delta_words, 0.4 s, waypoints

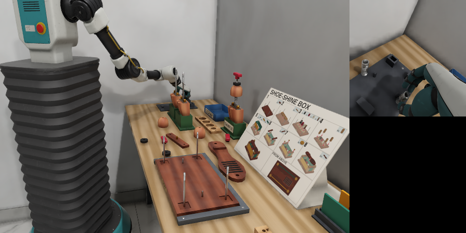R 38 479 1685, -9 98 15, 87 0 49, 27, tips 15 26 124, 24 68 125, 6 68 125, -10 40 67, -22 39 59. Base. Camera 536, 0 33 94, 100 1 0

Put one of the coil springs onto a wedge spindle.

R down 1 tipaway 0 close 9t500505500i500495500m500495500r500501499l501500500
